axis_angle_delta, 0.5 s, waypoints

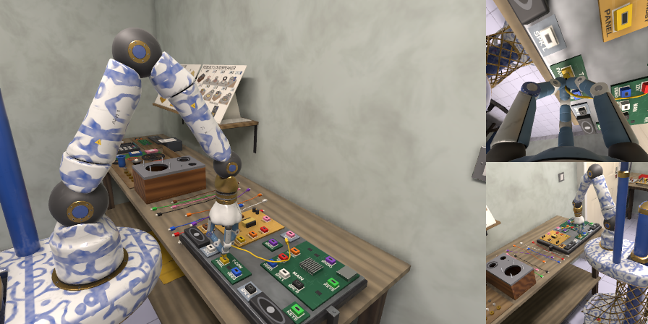R 380 -82 97, -5 -2 -100, 62 -78 -1, 1, tips 0 -10 146, 7 3 145, -8 0 145. Base. Camera 17 -637 588, 57 75 -33, 80 -60 2

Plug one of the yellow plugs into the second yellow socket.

position: 0.0 0.1 -0.2; rotation: -0.01 0.01 -1.00 1.5; gripper: 0.0; thumb: 0.0 1.1 0.1; index: -0.5 0.1 0.1; middle: 0.7 0.9 0.1
base: 0.0 0.0 0.0
